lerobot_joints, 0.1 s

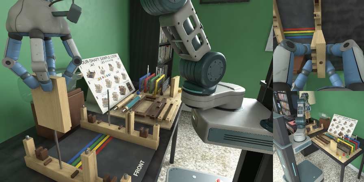R joints -43 4 33 53 7 94 -1, 540 399 289, 0 1 -100, 83 56 1, 39, tips 0 -29 155, 28 0 156, 0 30 156, -28 0 156. Torso joints 501. Base. Camera 268 679 388, 23 -92 -33, -97 -25 2
{"j1.pos": -42.9, "j2.pos": 3.5, "j3.pos": 33.1, "j4.pos": 52.5, "j5.pos": 6.8, "j6.pos": 93.8, "j7.pos": -1.3, "grip.pos": 24, "thumb_x.pos": 0.0, "thumb_y.pos": -28.6, "thumb_z.pos": 155.4, "index_x.pos": 27.8, "index_y.pos": 0.0, "index_z.pos": 155.5, "middle_x.pos": 0.0, "middle_y.pos": 29.6, "middle_z.pos": 155.7, "ring_x.pos": -27.7, "ring_y.pos": 0.0, "ring_z.pos": 155.5, "t1.pos": 501.3, "forward.pos": 0.0, "left.pos": 0.0, "turn_left.pos": 0.0}

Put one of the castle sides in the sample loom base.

{"j1.pos": -51.2, "j2.pos": 11.6, "j3.pos": 35.7, "j4.pos": 53.0, "j5.pos": 26.2, "j6.pos": 90.9, "j7.pos": -20.5, "grip.pos": 15, "thumb_x.pos": 0.0, "thumb_y.pos": 2.6, "thumb_z.pos": 138.3, "index_x.pos": -16.2, "index_y.pos": -3.0, "index_z.pos": 124.5, "middle_x.pos": 2.0, "middle_y.pos": -18.4, "middle_z.pos": 116.7, "ring_x.pos": 15.3, "ring_y.pos": -3.0, "ring_z.pos": 126.5, "t1.pos": 501.4, "forward.pos": 0.0, "left.pos": 0.0, "turn_left.pos": 0.0}
